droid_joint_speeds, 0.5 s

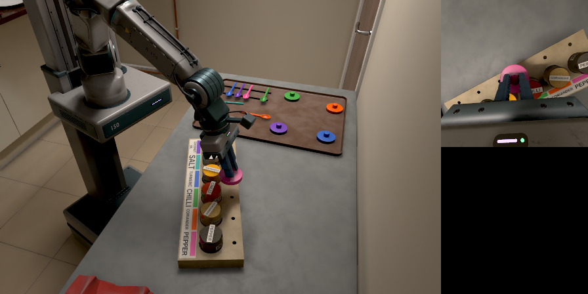R joints 32 41 32 87 -20 42 -11, 681 -94 111, 28 8 -96, 25 -97 -1, 16. Torso joints 504. Base. Camera 1032 -592 679, -47 61 -63, 80 60 -1

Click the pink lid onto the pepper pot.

[0.14, 0.45, 0.00, -0.91, 0.04, 0.49, -0.52, 1.00, 0.000, 0.000, 0.000, 0.000]
